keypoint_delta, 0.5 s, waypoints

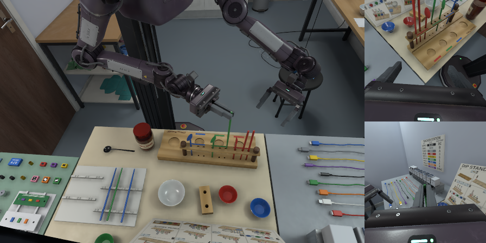R 105 533 459, 77 7 -63, -63 0 -78, 5. L 292 674 567, -58 71 -41, -58 0 81, 110. Base. Camera 831, -7 77 63, 100 9 0

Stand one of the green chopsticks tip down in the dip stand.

R500534500497500497503500504 L500500500
